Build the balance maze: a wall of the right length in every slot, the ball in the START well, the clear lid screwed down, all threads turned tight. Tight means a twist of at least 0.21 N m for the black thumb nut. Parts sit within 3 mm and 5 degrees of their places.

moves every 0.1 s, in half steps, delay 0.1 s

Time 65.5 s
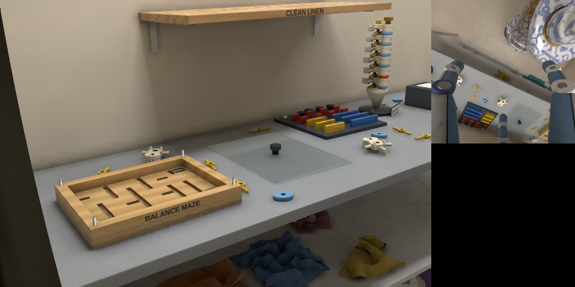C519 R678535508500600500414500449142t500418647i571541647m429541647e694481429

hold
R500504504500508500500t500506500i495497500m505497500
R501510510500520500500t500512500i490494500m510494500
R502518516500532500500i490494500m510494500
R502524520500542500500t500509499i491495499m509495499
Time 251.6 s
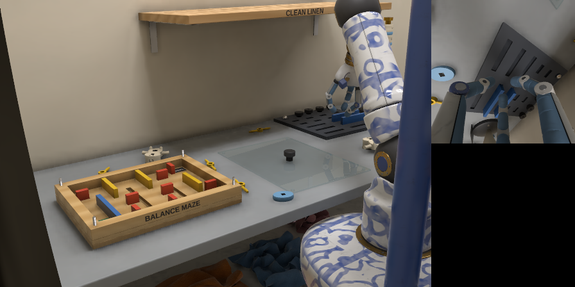C519 R597593595487597522451474583032t500476646i521512646m479512647e579516508

B501461500
B500461500
B500466500
B500477500
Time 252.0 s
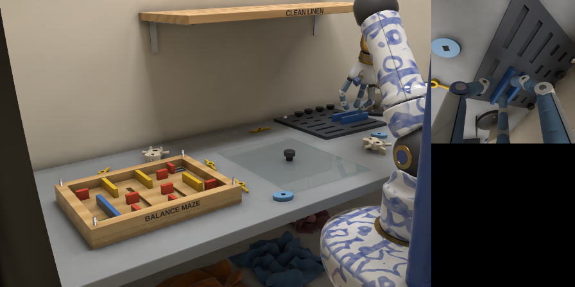C519 R611593604487597522451474583032t500476646i521512646m479512647e592516517

B500490500
R498498498500500500500
hold
R500500500
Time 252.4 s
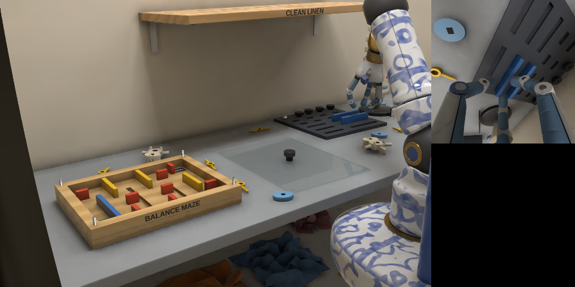C519 R614593607487597522451474583032t500476646i521512646m479512647e594516518

Re494502501
hold
hold
R498500502
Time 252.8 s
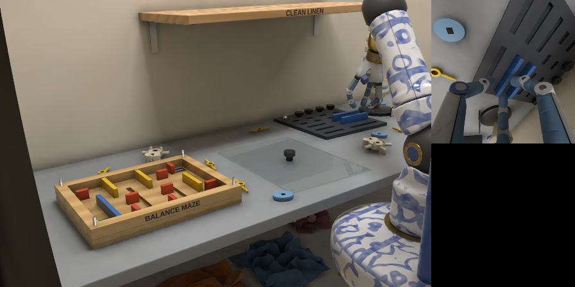C519 R614593607487597522451474584032t500476646i521512646m479512647e594516518

R491508513
R483514526
R481514530498500500500
R485512526496500498500
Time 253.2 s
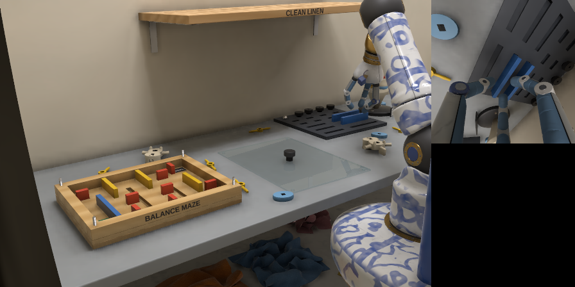C519 R611595610487597521451475584032t500476646i521512646m479512647e593520522

R492506515
hold
hold
hold
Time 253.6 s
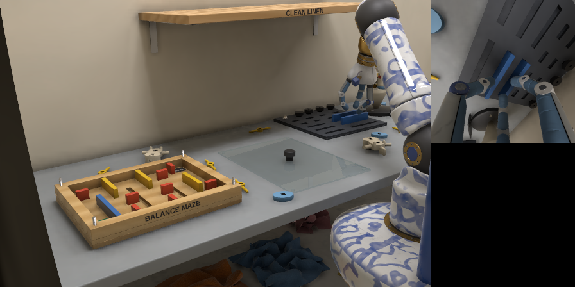C519 R610596613487597520451476584032t500476646i521512646m479512647e592522524

R498514502489500493500
R496526504478500486500t500502500i498499500m503498500
R497532506474500483500t500504500i496498500m505497500
R498528502476500485500
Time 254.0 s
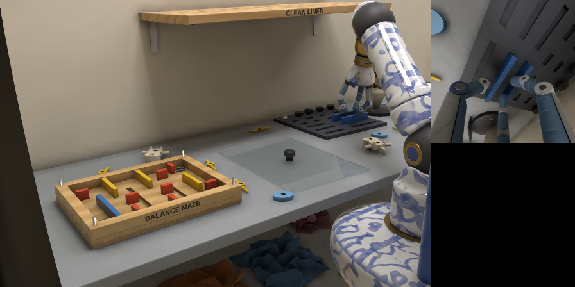C519 R610600613494599509450489586030t500476646i520511647m480512647e590529531

R500518500485500492500t500504501i496498500m505497500
Rt500504501i496498500m505497500
Rt500504500i496498500m505497500
R500500500t500506500i496498500m505497500
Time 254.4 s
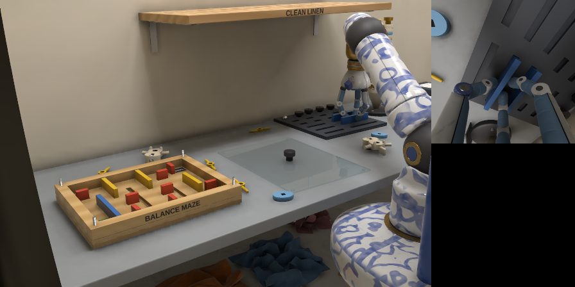C519 R610603613499600500450499586019t500481647i515509647m486508647e590533534

Rt500506500i496497500m505497500
Rt500501500i496497500m505497500
Rt500499499i500499500m506496499
Rm507495499
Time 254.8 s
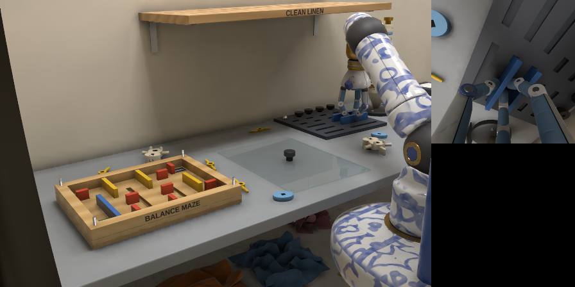C519 R610603613499600500450499586012t500483648i512507647m490507648e590533534

Rt500507497i495497497m506496496
Rt500514495i486492493m513492491
Rt500520491i479489487m519488485
Rt500520490i481488487m518486485
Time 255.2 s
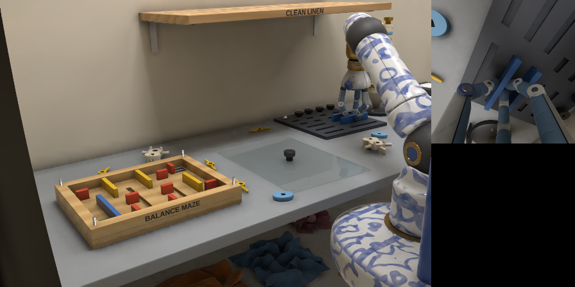C519 R610604613499600500450499586006t500484647i508506645m495506646e590533534

R500498502i484488488
hold
Rm517486486
hold
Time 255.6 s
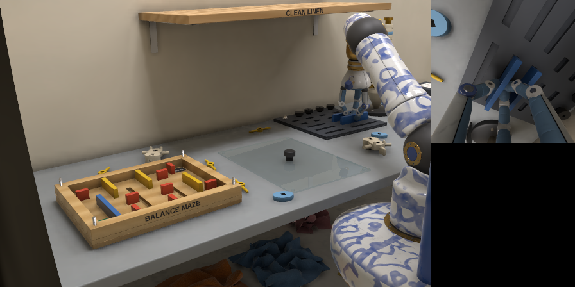C519 R610603613499600500450500587004t500485647i507505645m496505646e590533534

hold
R502488500504500502500
R502476498509500505500m516485486
R504474496515500510500
R505480493522500514500
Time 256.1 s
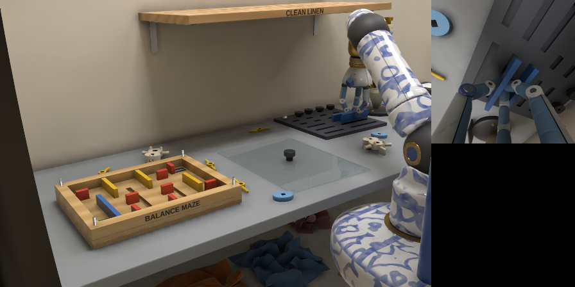C519 R610599613494599509450489586004t500485647i507505645m496505646e591529531

R505476489526500515500
R502468486526500517500
R493462475524502517500t500520489i485488489m515484487
R479462460520506514500
